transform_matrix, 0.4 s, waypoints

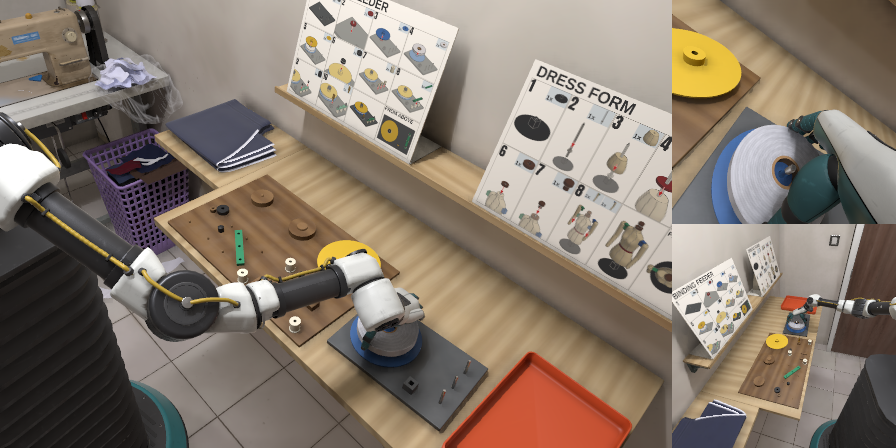R 440 -629 53, 6 11 -99, 99 -10 5, 96, tips 15 -22 119, 21 113 121, 4 111 123, -12 107 122, -28 103 103. Base. Camera -214 -892 919, 64 40 -66, 58 -81 8
matrix: 0.092 0.994 0.059 0.440 0.989 -0.098 0.112 -0.629 0.117 0.048 -0.992 0.053; gripper: 0.096; thumb: 0.015 -0.022 0.119; index: 0.021 0.113 0.121; middle: 0.004 0.111 0.123; ring: -0.012 0.107 0.122; little: -0.028 0.103 0.103
base: 0.000 0.000 0.000

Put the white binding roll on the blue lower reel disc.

matrix: 0.094 0.995 0.043 0.440 0.989 -0.099 0.106 -0.629 0.110 0.033 -0.993 0.039; thumb: 0.013 -0.006 0.123; index: 0.020 0.101 0.125; middle: 0.005 0.102 0.125; ring: -0.011 0.098 0.124
base: 0.000 0.000 0.001
